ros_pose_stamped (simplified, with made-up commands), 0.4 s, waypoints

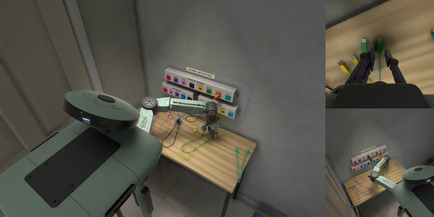R 790 -143 47, 19 -8 -98, -36 -93 0, 27. Base. Camera -167 -499 1123, 59 48 -65, 59 -81 -6
pose: {position: {x: 0.7896, y: -0.1434, z: 0.0469}, orientation: {x: 0.978, y: -0.182, z: 0.101, w: 0.020}}
gripper: {position: 0.0270}
base: {forward: 0.0000, left: 0.0000, turn_left: 0.000}

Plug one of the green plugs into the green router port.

pose: {position: {x: 0.7897, y: -0.1443, z: 0.0238}, orientation: {x: 0.977, y: -0.184, z: 0.107, w: 0.020}}
base: {forward: 0.0002, left: 0.0000, turn_left: 0.000}
